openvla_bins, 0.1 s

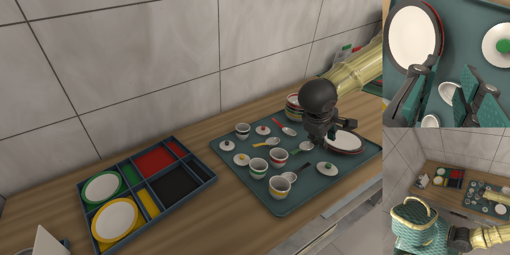R 436 36 661, 52 49 70, -68 73 -1, 28. Base. Camera 559, -11 -80 -59

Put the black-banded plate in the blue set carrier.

136 131 130 128 132 132 64 128 128 128
